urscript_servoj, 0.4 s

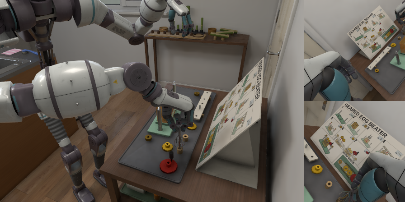R joints 94 31 -85 96 57 -52 31, 766 60 124, 5 4 -100, 75 65 6, 0, tips 21 46 153, 24 70 155, 9 54 85. L joints 3 51 52 134 69 -100 11, 419 529 289, 0 0 -100, -100 0 0, 52, tips 21 -22 153, 33 -94 154, 9 -94 154. Torso joints 503. Base. Camera 1102 -402 605, -59 60 -54, 74 67 -6
servoj([1.6393, 0.5384, -1.4781, 1.6800, 0.9867, -0.9108, 0.5421]) # right
rq_move(255) # right
set_thumb([0.021, 0.046, 0.153]) # right
set_index([0.024, 0.070, 0.155]) # right
set_middle([0.009, 0.054, 0.085]) # right
servoj([0.0610, 0.8939, 0.9070, 2.3428, 1.2004, -1.7422, 0.1942]) # left
rq_move(145) # left
set_thumb([0.021, -0.022, 0.153]) # left
set_index([0.033, -0.094, 0.154]) # left
set_middle([0.009, -0.094, 0.154]) # left
set_torso([0.503])
set_base([0.000, 0.000, 0.0000])

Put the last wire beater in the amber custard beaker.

servoj([1.6830, 0.5409, -1.4436, 1.7370, 1.0157, -0.9852, 0.5689]) # right
set_thumb([0.021, 0.050, 0.152]) # right
set_index([0.025, 0.066, 0.154]) # right
set_middle([0.009, 0.054, 0.083]) # right
servoj([0.0604, 0.8927, 0.9084, 2.3427, 1.2007, -1.7425, 0.1928]) # left
rq_move(144) # left
set_thumb([0.022, -0.021, 0.153]) # left
set_index([0.033, -0.094, 0.155]) # left
